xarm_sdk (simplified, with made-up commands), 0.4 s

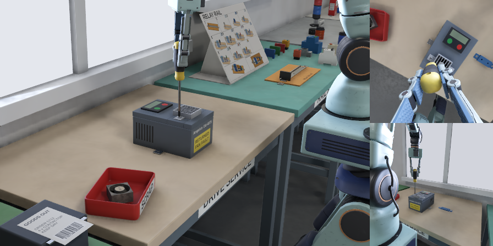R 432 200 273, 2 3 -100, 74 -67 0, 31. Base. Camera -253 1296 593, 48 -80 -36, -85 -53 3
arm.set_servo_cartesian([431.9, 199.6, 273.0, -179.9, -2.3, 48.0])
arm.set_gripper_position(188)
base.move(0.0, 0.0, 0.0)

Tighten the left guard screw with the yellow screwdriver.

arm.set_servo_cartesian([435.5, 199.1, 275.5, -179.8, -2.1, 48.0])
arm.set_gripper_position(138)
base.move(0.0, 0.2, 0.0)
